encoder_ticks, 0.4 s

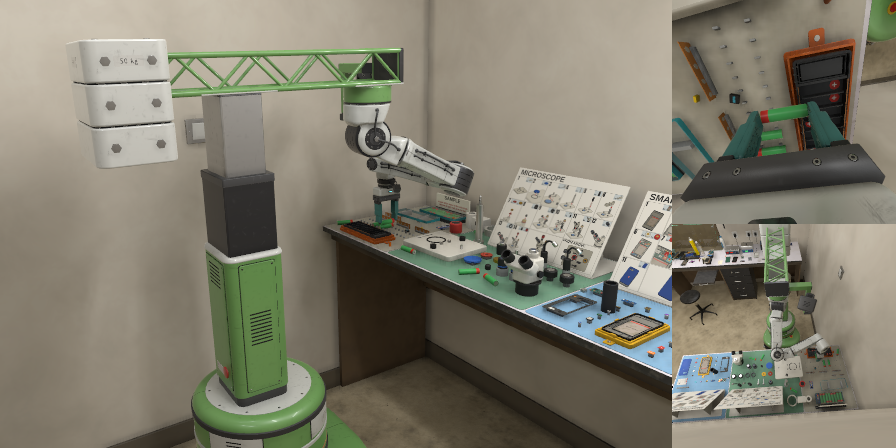R joints 11 64 -100 124 63 -98 22, 621 311 68, 0 -1 -100, -100 -2 0, 64. Torso joints 399. Base. Camera -643 -1449 671, 49 83 -28, 86 -51 -3
2176,2774,915,3459,2767,938,2298,64,399,0,0,2048

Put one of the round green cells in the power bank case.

1975,2773,981,3352,2782,937,2376,59,399,0,0,2048
